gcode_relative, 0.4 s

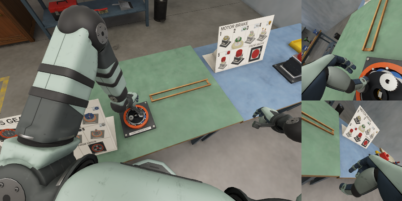R 420 -384 172, 1 0 -100, 98 -18 1, 20, tips 12 16 104, 13 62 105, 5 36 62, -8 34 55. L 437 167 79, 0 -2 -100, -100 -1 0, 35, tips 29 -18 104, 20 -65 106, 5 -65 105, -8 -33 55. Base. Head 12 60. Camera 120 8 718, 49 11 -87, 21 -98 0

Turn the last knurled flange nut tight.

T1 G91 G1 X0.0 Y0.4 Z0.2 A0.0 B0.0 C0.0 S20.6
T2 G91 G1 X16.1 Y-6.9 Z-0.1 A0.0 B0.0 C0.0 S49.8
T2 M100 (thumb) -5.6 3.2 -1.3
M100 (base) -0.2 -0.3 0.0
